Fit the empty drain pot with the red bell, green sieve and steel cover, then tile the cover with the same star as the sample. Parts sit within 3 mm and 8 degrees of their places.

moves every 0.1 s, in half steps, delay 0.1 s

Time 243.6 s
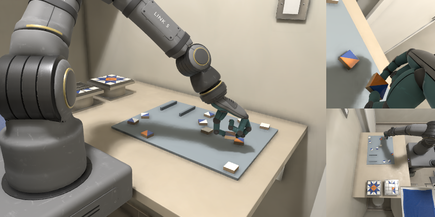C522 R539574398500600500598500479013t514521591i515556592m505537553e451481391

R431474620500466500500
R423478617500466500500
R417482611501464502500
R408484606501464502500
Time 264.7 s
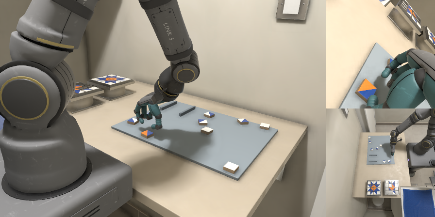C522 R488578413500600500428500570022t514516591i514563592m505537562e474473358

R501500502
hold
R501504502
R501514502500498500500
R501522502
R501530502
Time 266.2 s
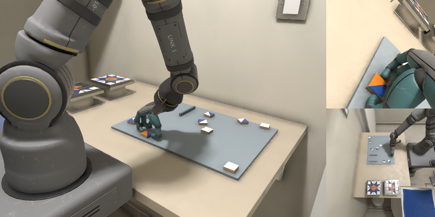C522 R488585414500600500427500569018t514518591i514560592m505537562e480476360

Rt500503500i501494500
Rt499495499i500497499
Rt499497498i500495497m500500498
Rt500502498i501494497m500500497
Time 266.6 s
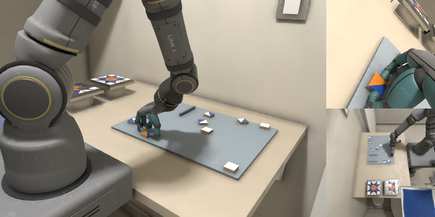C522 R488585414500600500427500569014t514520591i514557592m505537562e480476360

Rt501505498i501496498
Rt501507498i501495499m500500497
Ri501494498
Rm500500497
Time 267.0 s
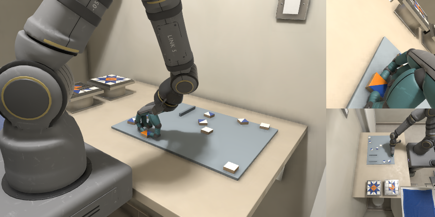C522 R488585414500600500427500569013t514521590i515556591m505537559e480476360

hold
Rm500500497
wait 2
Rm500500498
hold
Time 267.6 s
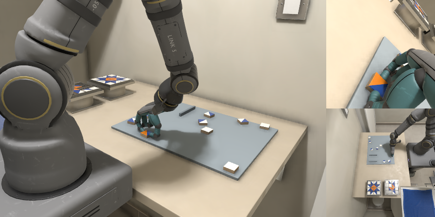C522 R488585414500600500427500569012t515522590i515556592m505537553e480476360

R500500500
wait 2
R501488502
R500476504
R494458518
R487448536
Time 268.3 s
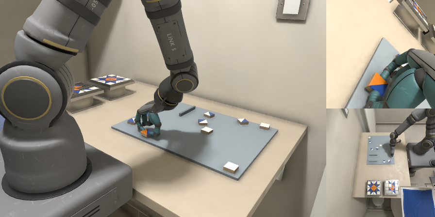C522 R488583414500600500427500569012t515522590i515556592m505537553e479475360

R473444564500498500500
R463446587
R449454602500496500500
R441460607500496500500
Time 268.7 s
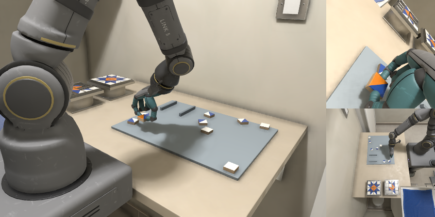C522 R484574423500600500427500568012t515522590i515556592m505537553e473473361

R433468609503496501500
R426472607503496501500
R419478601503496501500
R413480597500496500500
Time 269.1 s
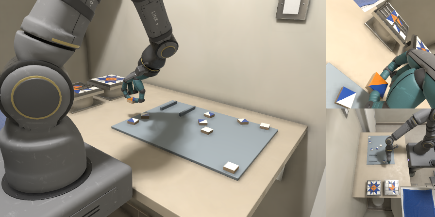C522 R473568441500600500425500567012t515522590i515556592m505537553e473474368

R406484592500496500500
R402486587
R397490580503496501500
R392492574
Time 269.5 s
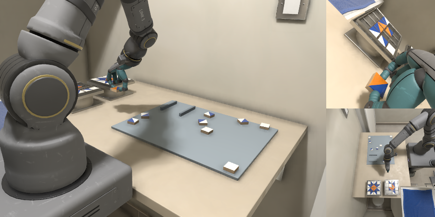C522 R456565459500600499424501565012t515522590i515556592m505537553e470478379

R390496568503496501500
R389498560
R395504551500496500500
R408506539
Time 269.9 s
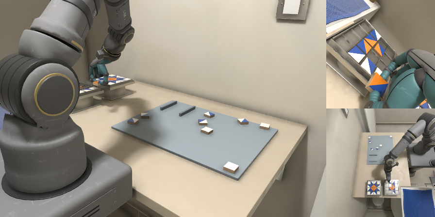C522 R437565471500600500422500563012t515522590i515556592m505537553e465482389

R432510529
R451512518
R473510509
hold
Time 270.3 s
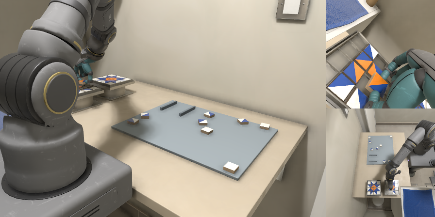C522 R426566476500600499422500562012t515522590i515556592m505537553e461485393

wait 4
R504498498
hold
hold
hold
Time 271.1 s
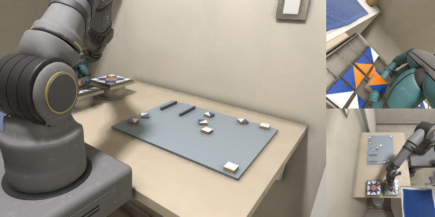C522 R425567476500600500422500562012t515522590i515556592m505537553e461485394

R504504498
R504510498
R504516498
R501518497
R502516499
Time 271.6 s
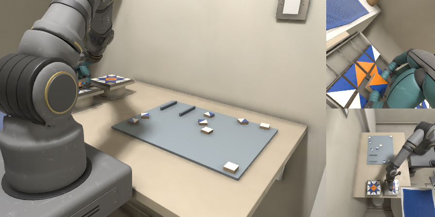C522 R425569476500600500422500562012t515522590i515556592m505537553e461486394

R502512499t501503499i501494498m500501499
Rt500501500i500498500m500501500
Rt500499500i500501500m500499500
Rt499498500m500499501
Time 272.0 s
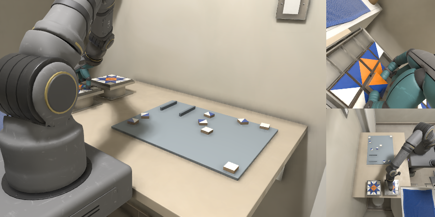C522 R425571476500600500422500562013t515522591i514556592m505538553e462487395

Rt499498500i500502500
Rt500497500i500503500
Rt499496500i499504500
Rt500497500i500504500
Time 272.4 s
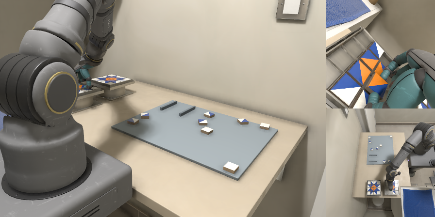C522 R425571476500600500422500562016t514519591i514558592m505537554e462487395

Rt500499500i500504500
Ri500503500
hold
Ri499501500
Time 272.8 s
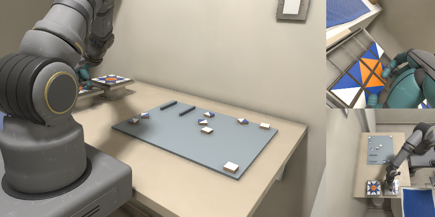C522 R425571476500600500422500562020t514517591i514563591m505537554e462487395

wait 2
R505488496
R513480490t500499499i500502500m500500502
R533474475502496499500i500501500m500500505
R554478458502494499500t499499500m500500505
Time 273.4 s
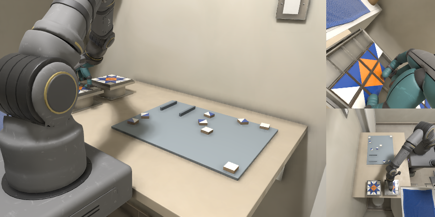C522 R426569475500600500422500562021t514517590i514563591m505537555e462486394

R578486439500492500500i500499500m500500505
R594494424498490501500m500500504
R604500417498488501500m500500503
R609504413500488500500m500500502e533476438
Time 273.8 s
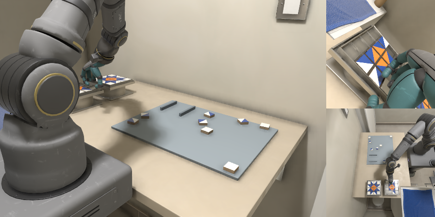C522 R439567465500600500419500558021t513516590i514563591m505536561e467481386

R609508413500488500500e528480443
R609512413500488500500e524484449
R609518413498488501500
R605524414498488501500
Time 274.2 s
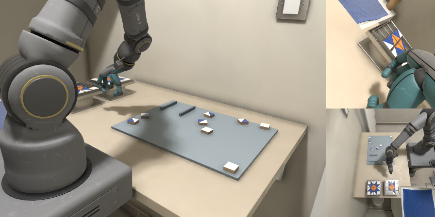C522 R457569450500600501415500552021t513516591i514563591m505536562e472477376

R596530423498488501500
R581534435500490500500
R559536454
R537534469497496499500
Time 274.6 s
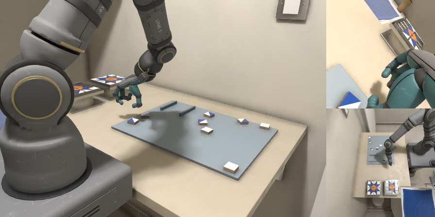C522 R472574437500600501412499547021t513516591i514563591m505536562e478478370

R520524485
hold
R502504499500500500500
R500500500
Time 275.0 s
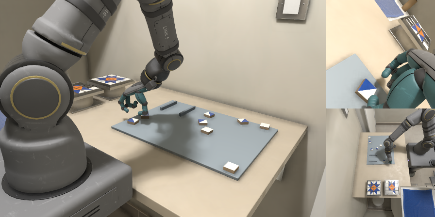C522 R475578435500600500411500546021t513516591i514563591m505536562e481479370

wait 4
R500500500
hold
hold
R500508500
R500518500
R500526500
R500530500
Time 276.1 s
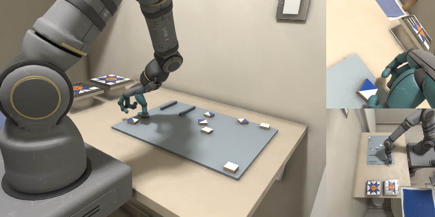C522 R475579435500600500411500546021t513516591i514563591m505536562e481480370

R502528499
R502522499
R503512501
hold
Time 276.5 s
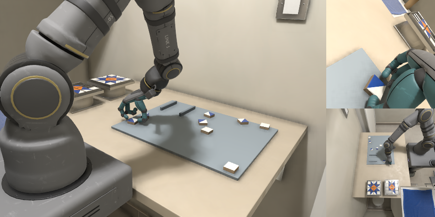C522 R475584435500600500411500546021t513516591i514563591m505536562e484482372

R500502500
Rt500503500i500497500
Rt501508500i501492500
Rt501505500i500499500
Rt500503499i500498499m500500499
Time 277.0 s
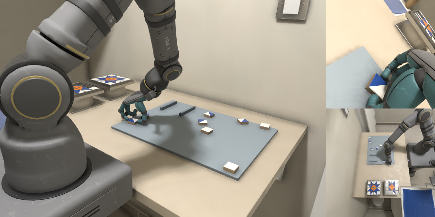C522 R475585435500600500411500546018t514518591i514560591m505536562e484483372

Rt500496500i500499500m500500501
Rt500498499i501496499m500501500
Rt500501499i501494499m500500498
Rt500505499i501493498
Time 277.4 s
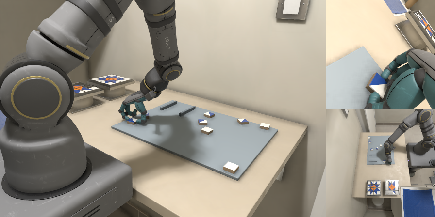C522 R475585435500600500411500546015t514519590i514557591m505537562e484483372

Rm500500497
Rt501506499i501494499m500500497
hold
Rm500500497
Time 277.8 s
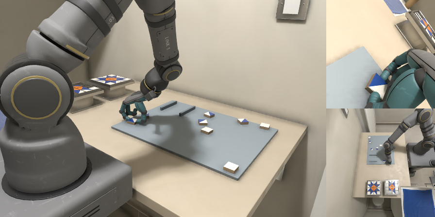C522 R475585435500600500411500546013t514521590i515555591m505537559e484483372

Ri501493497
Rm500500497
hold
R500492500
R500480500t500505498m500501498
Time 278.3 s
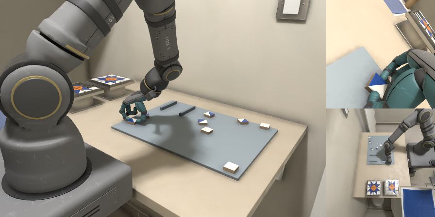C522 R475585435500600500411500546012t514521591i515555592m505537555e484483372

R494464507
R482446519500502500500
R461438540500504500500
R439438561500506500500
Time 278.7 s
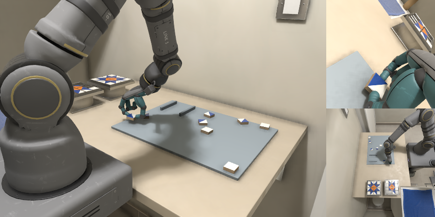C522 R473578437500600500411500546013t515521591i515555592m505538553e480479371

R422444576500508500500
R411454587500510500500
R404462592501510502500
R403470593501510502500
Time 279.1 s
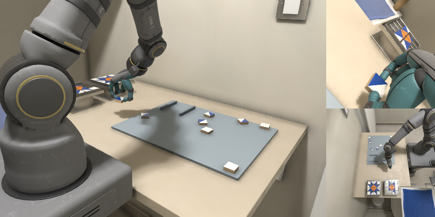C522 R462570448500600500413501550013t515521591i515555592m505538553e475478374

R401476596503510501500
R401482596502512499500
R401486596502512499500
R403490595502512499500
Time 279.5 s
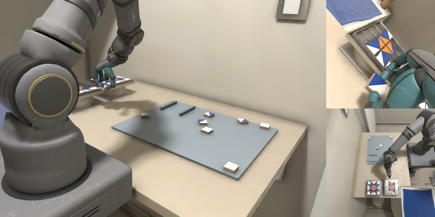C522 R444565466500600500417500556013t515521591i515555592m505538553e469482387

R407496589503510501500
R417502581503508501500
R433508567501508502500
R451514549
